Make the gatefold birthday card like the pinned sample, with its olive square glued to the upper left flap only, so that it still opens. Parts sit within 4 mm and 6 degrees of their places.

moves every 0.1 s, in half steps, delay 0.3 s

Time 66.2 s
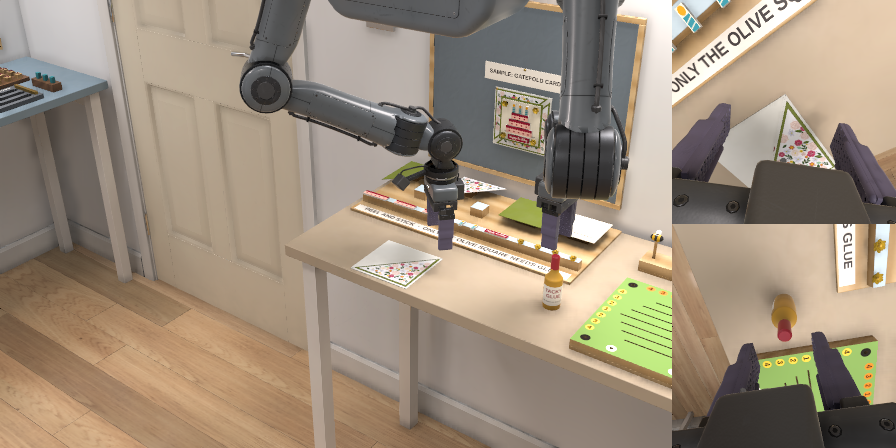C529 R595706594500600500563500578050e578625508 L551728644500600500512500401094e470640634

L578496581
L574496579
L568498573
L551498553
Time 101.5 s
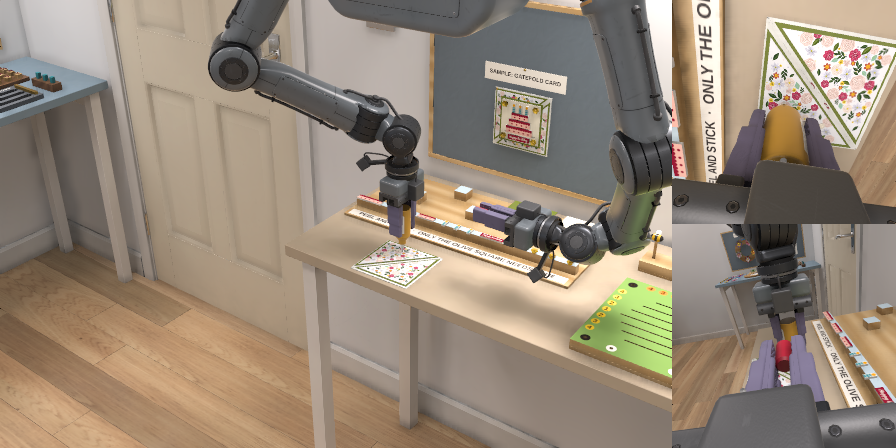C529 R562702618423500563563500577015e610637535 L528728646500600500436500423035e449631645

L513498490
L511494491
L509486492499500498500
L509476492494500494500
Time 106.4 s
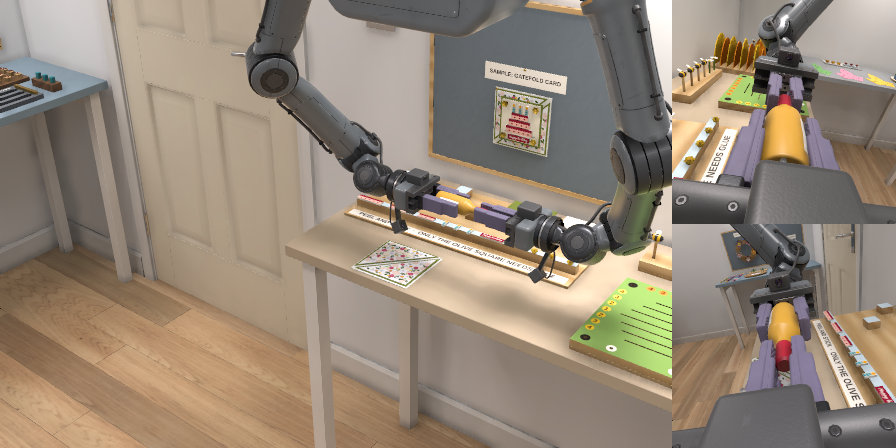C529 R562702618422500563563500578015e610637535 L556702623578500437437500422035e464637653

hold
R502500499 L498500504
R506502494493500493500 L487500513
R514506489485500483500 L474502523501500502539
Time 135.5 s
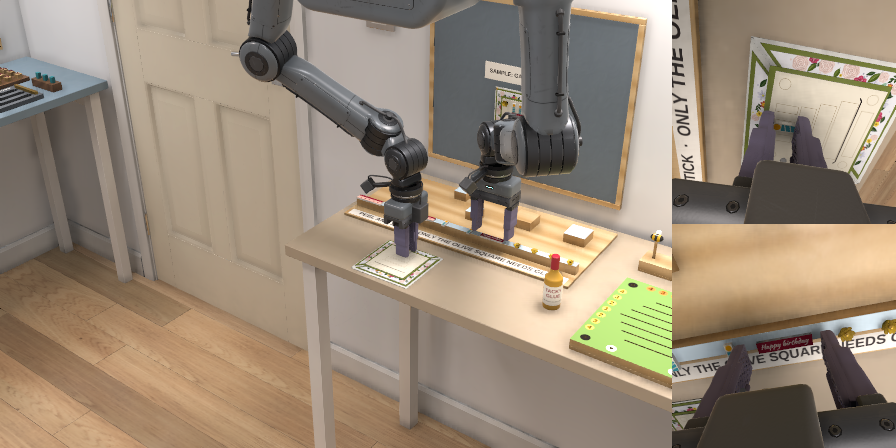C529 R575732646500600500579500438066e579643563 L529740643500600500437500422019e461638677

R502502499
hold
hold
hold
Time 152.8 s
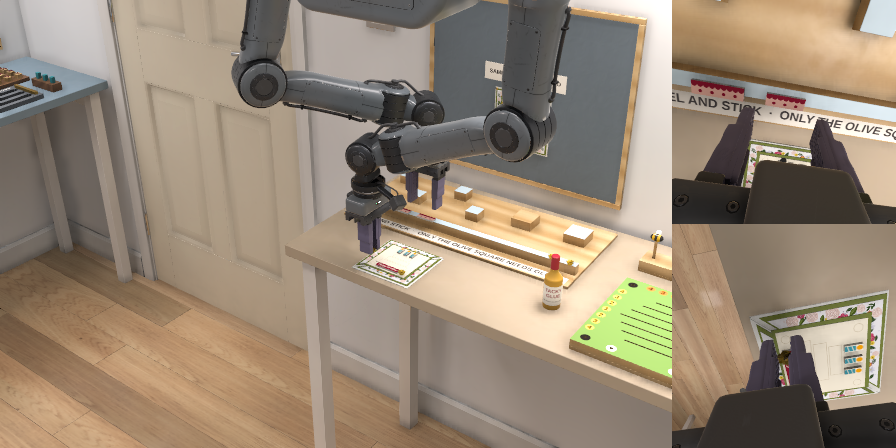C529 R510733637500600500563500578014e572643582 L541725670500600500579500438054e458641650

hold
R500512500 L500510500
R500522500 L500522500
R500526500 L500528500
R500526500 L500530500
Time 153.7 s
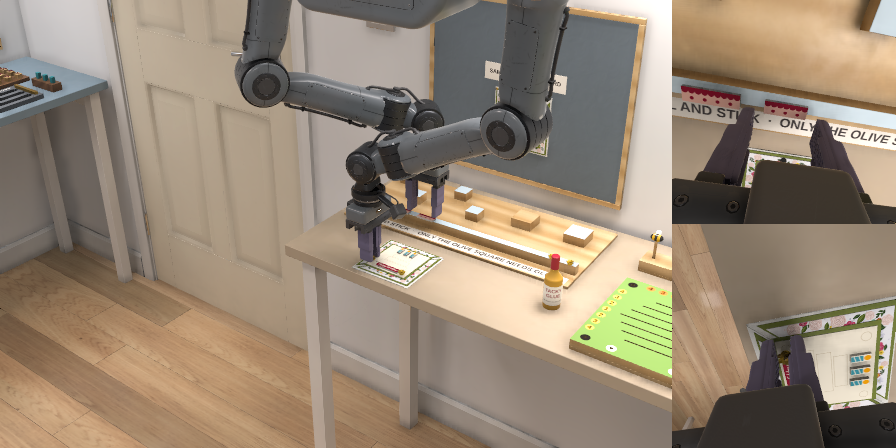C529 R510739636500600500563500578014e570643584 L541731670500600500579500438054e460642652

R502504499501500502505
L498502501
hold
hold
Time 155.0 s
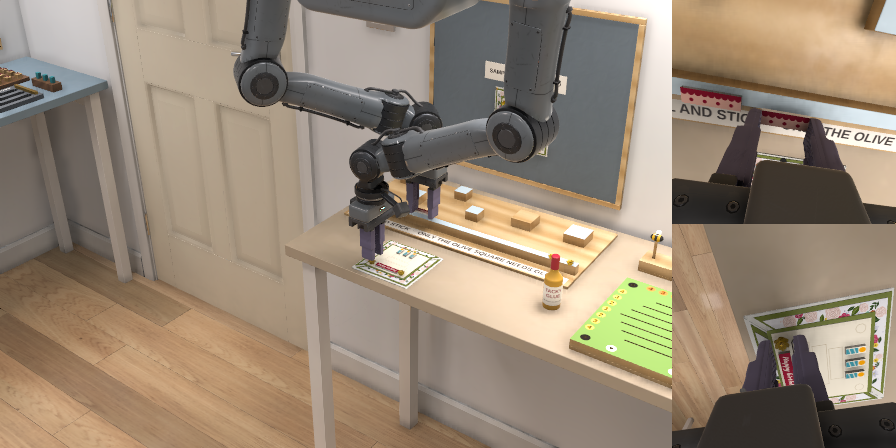C529 R515734633500600500563500578019e579644576 L538730670500600501579500438041e455641651

R599476447 L451504478e458482500
R604480460 L468504463e464484510
R608484474499498498500e554470443 L485508448e478490511
R613490489 L500508439e490496511
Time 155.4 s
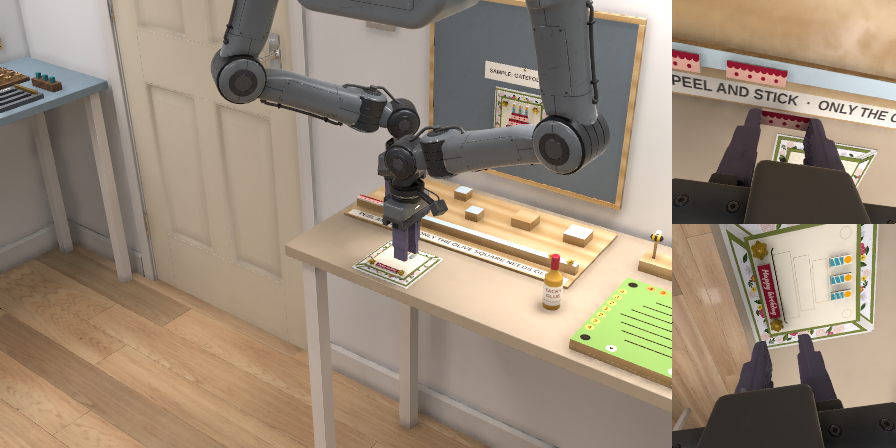C529 R533728621499600500563500578027e595640559 L526729669500600500578500438041e445637649

R615494504 L504508441e498500513
R612498514 L505508443e504502510
R612500518 L506508440500502500500e508504509
R613502520 L507508442
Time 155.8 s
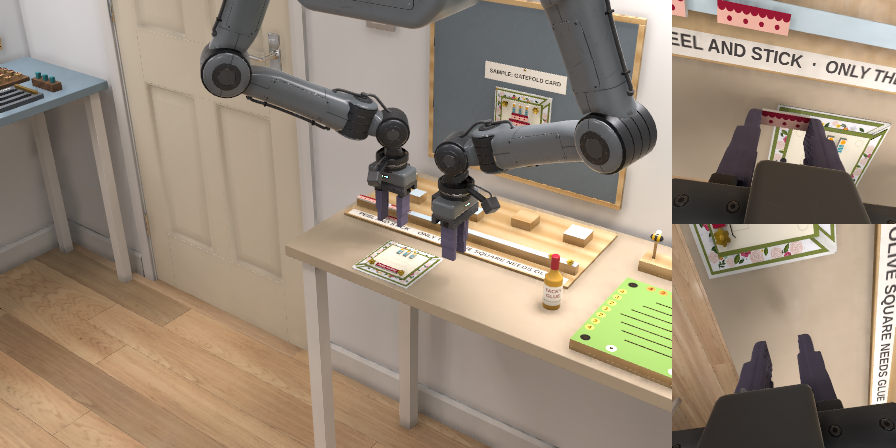C529 R558725616500600500562500578027e604634548 L524730658500600500578500438041e442636651

R612502518 L508508444
R608500519 L507506451
R601498520500498500500 L503504463
R575500515 L500502481
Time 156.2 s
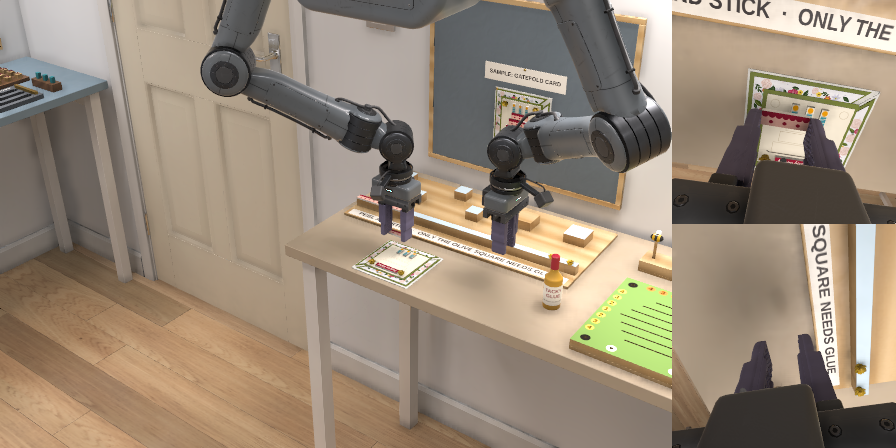C529 R582725620500600500562500578027e608632547 L525732645500600500578500437041e445637653

R546500510
R519500505
hold
hold
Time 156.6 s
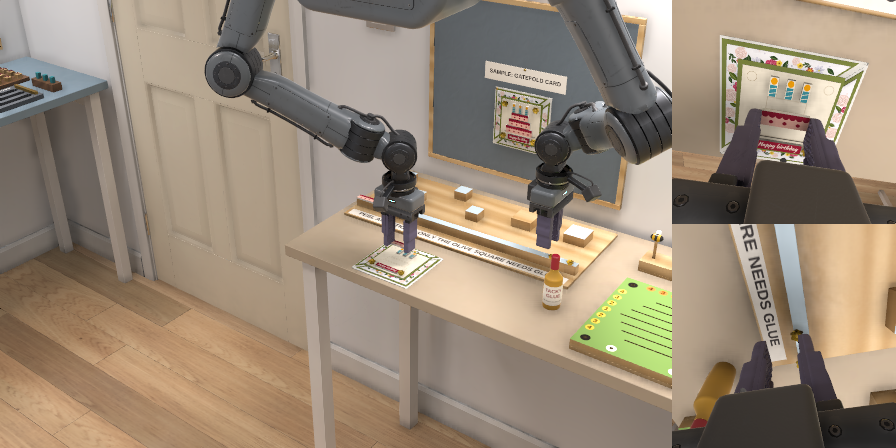C529 R602725623500600500562500579027e613631550 L526733638500600500578500437041e446638653

hold
hold
R500510500 L500512500
R502522499 L500524500
R502528499 L499530498
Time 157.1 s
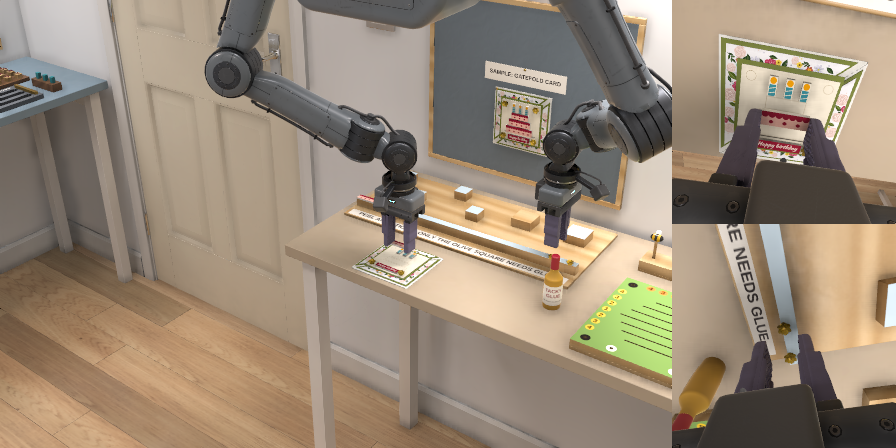C529 R603725624500600500562500579027e613630551 L525733638500600500578500437041e446637653

R500530500 L501528497
R500526500 L500522500
R500520500 L500516500
R500514500502500499500 L500510500
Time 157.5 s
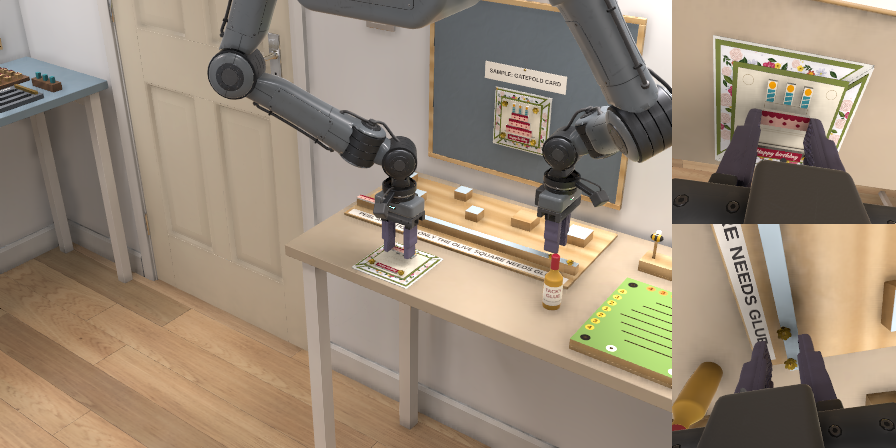C529 R603729624500600500562500579027e613631551 L525737638500600500578500437041e448638652

R500512500502500499484 L500506500500502500510
L500506500500502500505
hold
hold
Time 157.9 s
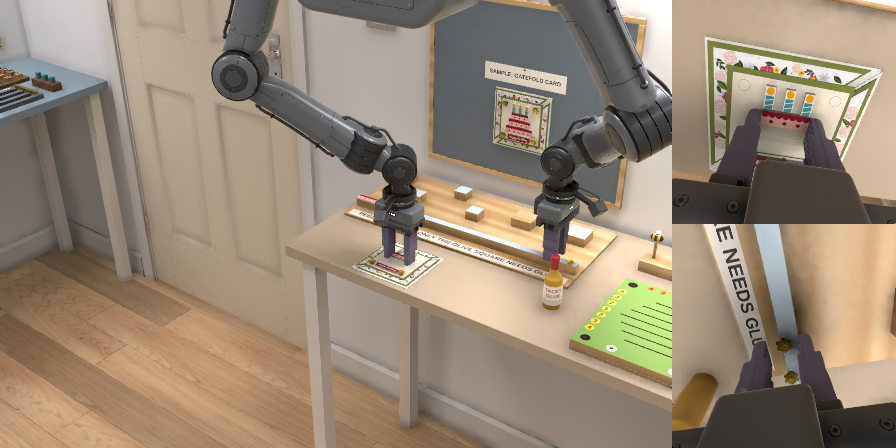C529 R603734624500600500562500579027e613631553 L526740638500600500578500437041e449639652

hold
hold
R499498498 L499500498
R497484499 L500488500
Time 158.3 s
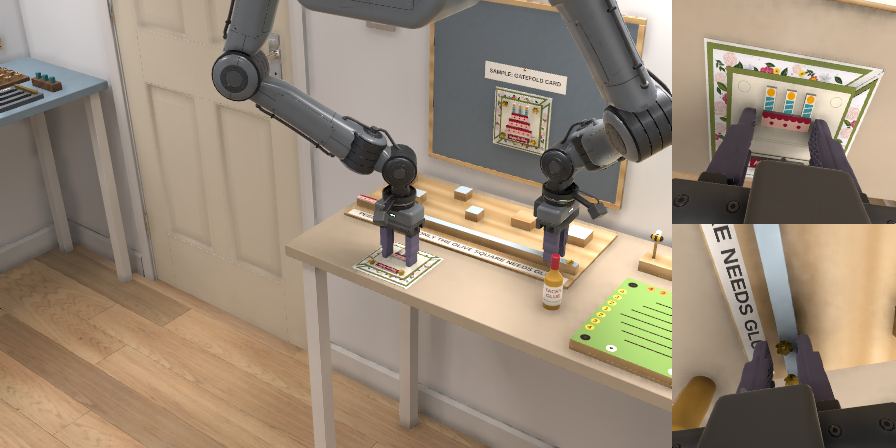C529 R603734624500600501562499579014e613631553 L526741638500600500577500436047e449639652

R489472502 L500474507500500500520
R460474511 L502462529500498500500
R423484516 L503456555
R398492520498502501500 L503454578
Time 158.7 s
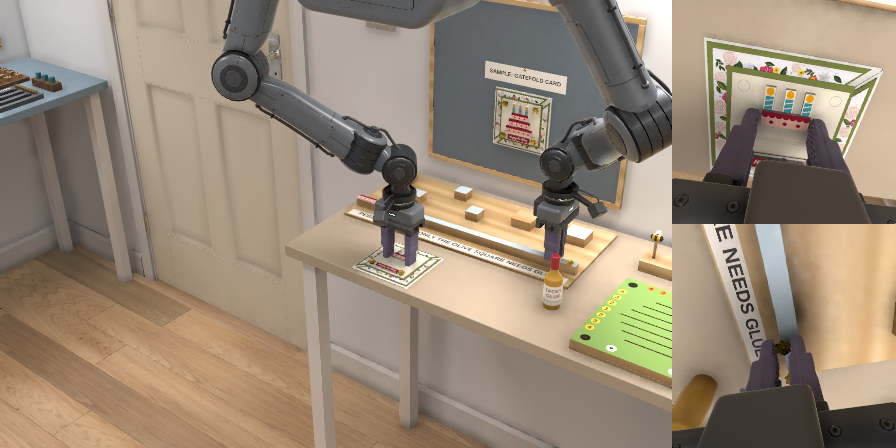C529 R603732624500600500562499579014e613631552 L526739638500600500577500436046e448638652

R390498523 L505458593
R386502525500502500500 L509466602500498500500
R385506526 L508476605
R385510523 L507488604500498500500
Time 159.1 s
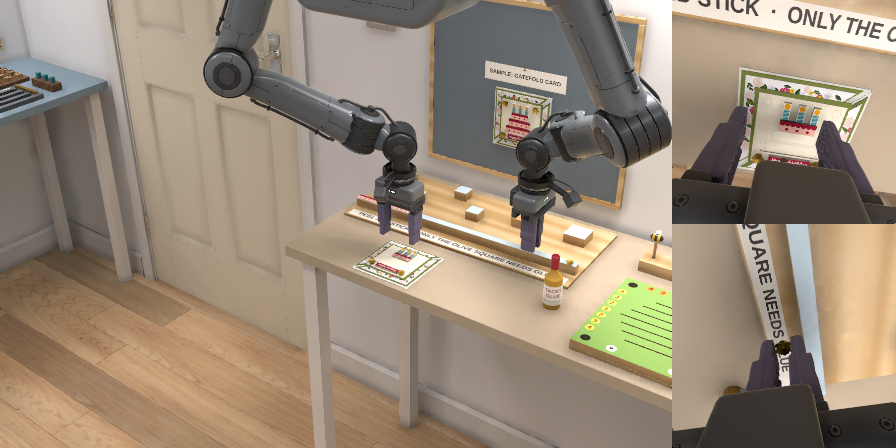C529 R585729627500600500563500578014e605636554 L526729651500600500578500437066e444637651

R386512525 L505496596
R391514522500502500500 L504498572
R399514522 L504500545
R422510515 L501500521
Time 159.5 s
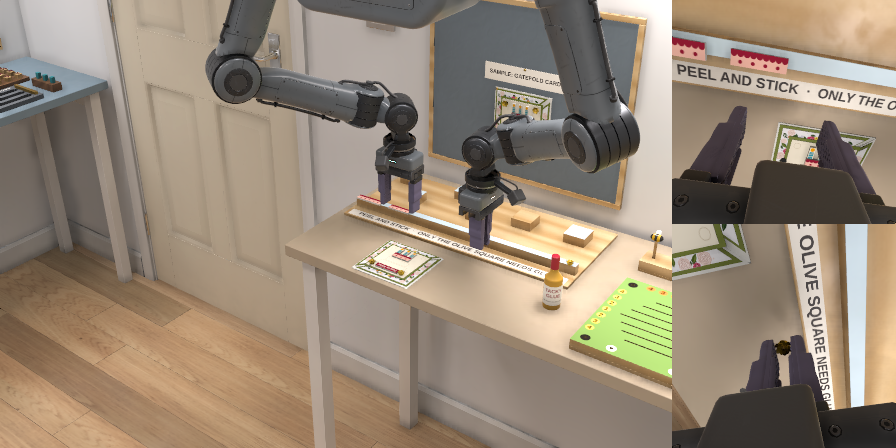C529 R560730633500600500563500578014e596640563 L528725674500600500578500438066e450639645

R452506510
R479504504 L502500499
R494500501
hold
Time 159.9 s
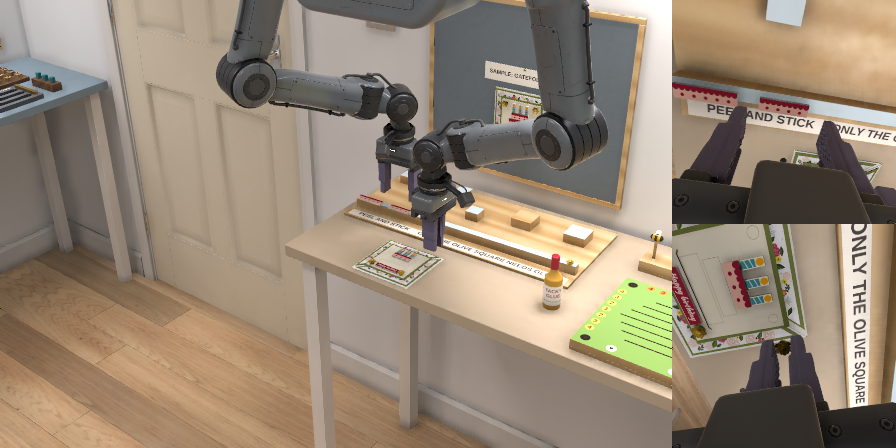C529 R541733637500600500564500577014e588642571 L528725683500600500578500438066e453640645

hold
R499512498 L500510500
R500524500 L500522500500498500500
R498528501 L500528500
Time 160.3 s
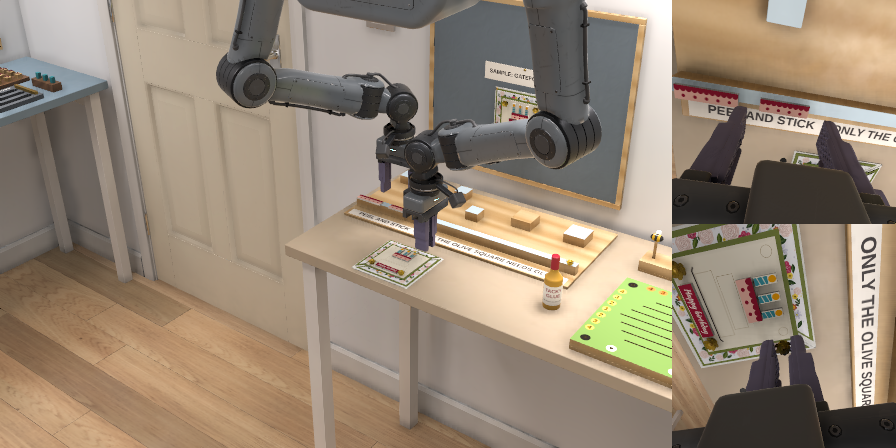C529 R539733637500600500564500577014e588643572 L528725683500600500578500438066e453640645

R499526503 L502530499
R500522500 L502526499
R502516499 L500518500
L500514500e499500514
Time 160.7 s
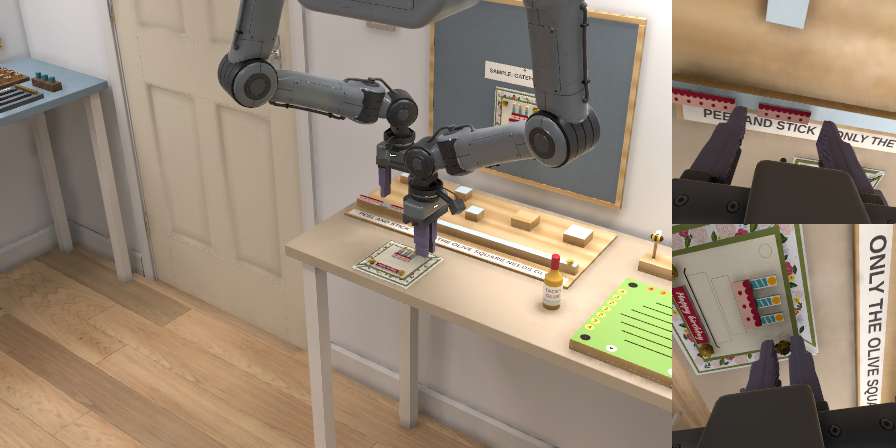C529 R539738637500600500564500577014e587643575 L528730682500600500579500439066e454640648

L500512500e499500514
L499508503e500500507
hold
hold
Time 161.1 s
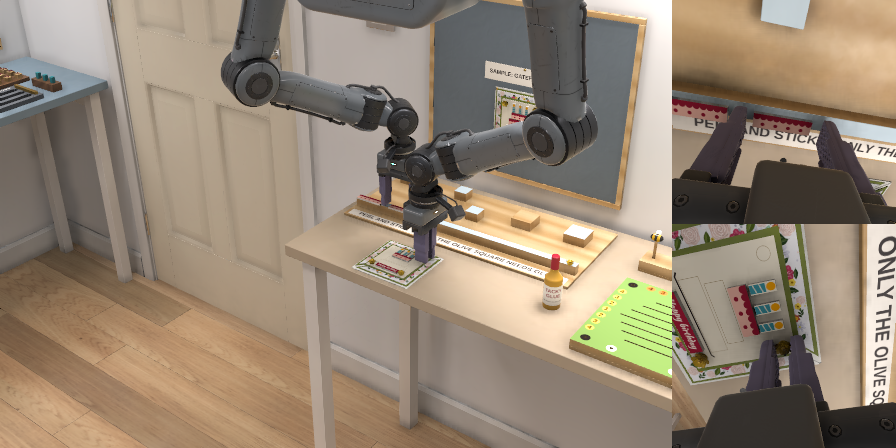C529 R539740637500600500564500577014e587643575 L529734682500600500579500439066e454640650

R500504500500500500505 L499500498500500500484
hold
hold
hold
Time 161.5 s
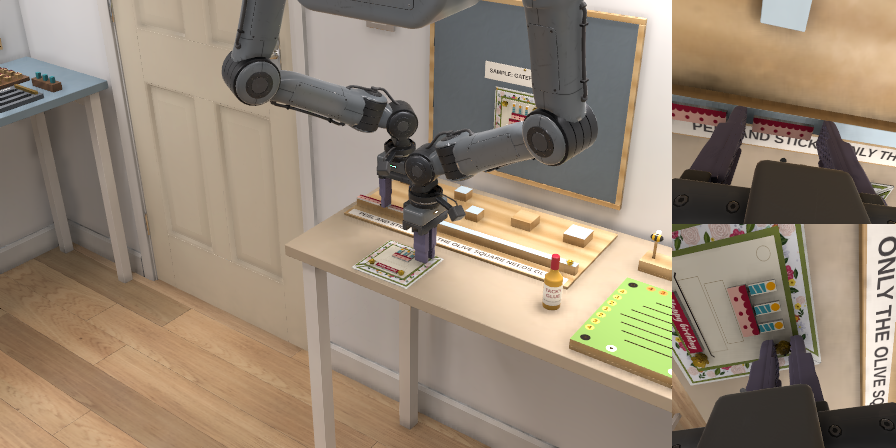C529 R539740637500600500564500577014e587643575 L529735682500600500579500439066e454640651

hold
R500502500
R500498500 L500496500
R502486499 L502484499
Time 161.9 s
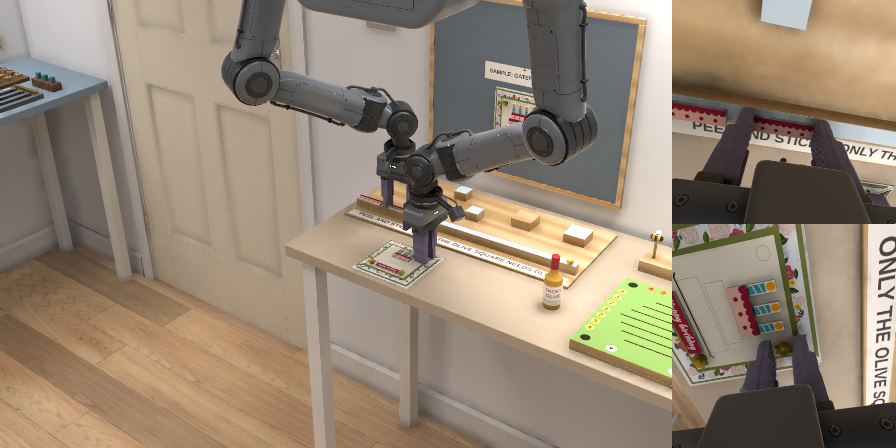C529 R539741637500600500564500577019e587643576 L528735682500600500579500439054e454640651

R508472498500500500508 L500474493
R534464491 L496474467
R561464484 L494480436500502500500
R586468476 L491492409
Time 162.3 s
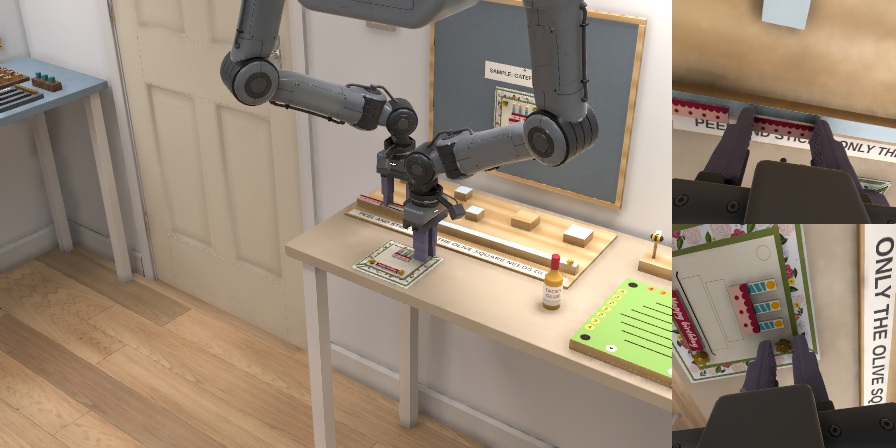C529 R540738637500600500564500577027e588643574 L529731682500600500579500439054e453640649

R598470473500498500500e545482444 L490500399
R605472473 L491506393500502500500
R606476475 L492512395
R605482473 L491516400
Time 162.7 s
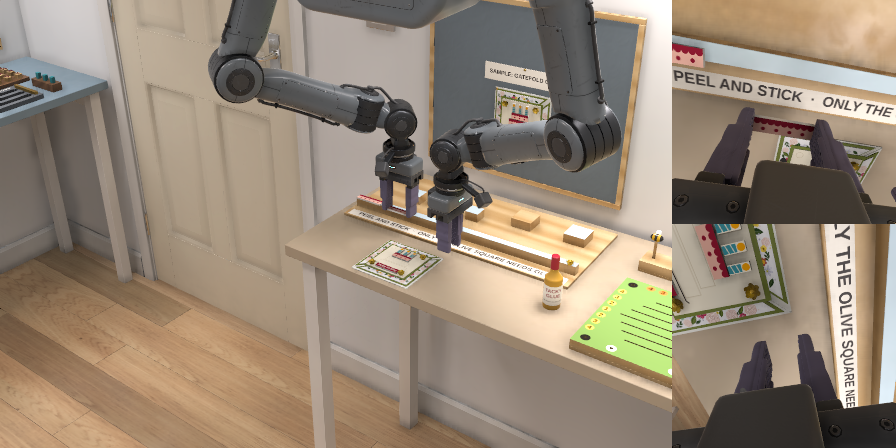C529 R554731633500600500563500577027e594641565 L527729667500600500578500438054e447638648

R607486472500498500500 L490516407500502500500
R607490472 L493512431
R605494473 L496508458
R604498474 L497504480
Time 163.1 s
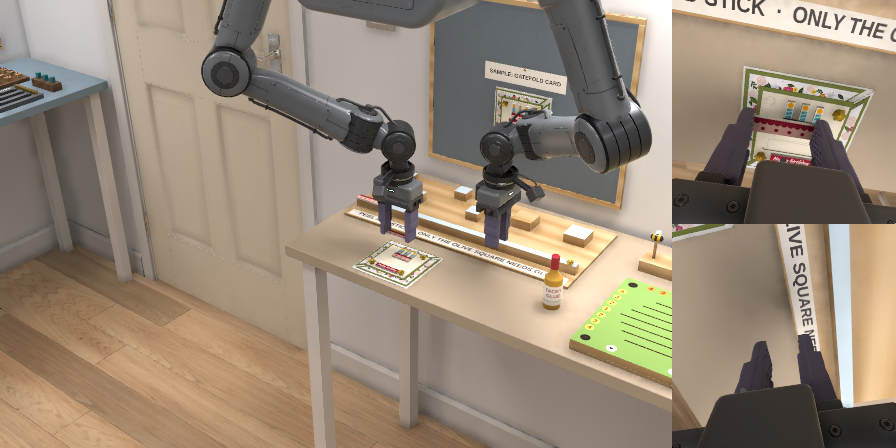C529 R580726627500600500562500578027e604635552 L525732642500600500578500437054e444637653

R596500477
R571500482
R545500489
R520502495500498500500
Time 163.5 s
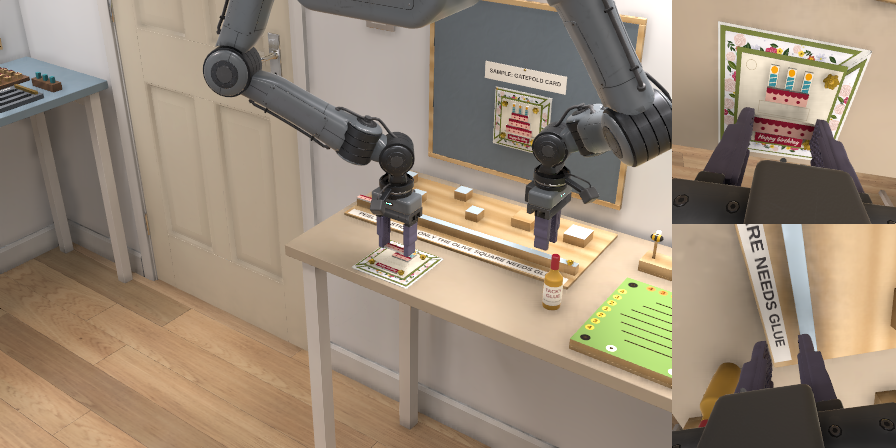C529 R600725621500600500562500578027e611631548 L524733636500600500578500437054e445637653

hold
R500500500
hold
R500502500 L500502500
